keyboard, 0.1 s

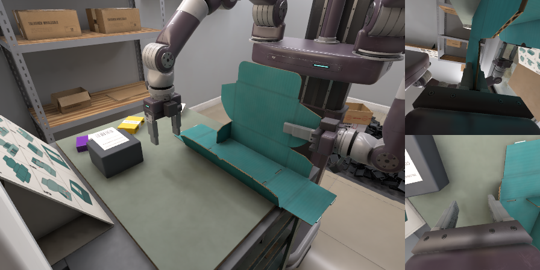R -108 349 584, 0 100 0, 72 0 69, 68. L 242 302 551, -73 8 68, -68 1 -73, 7. Base. Camera 449, 0 51 86, 100 -1 0

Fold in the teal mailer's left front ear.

R> d5 f10 w9 z6 L> x7
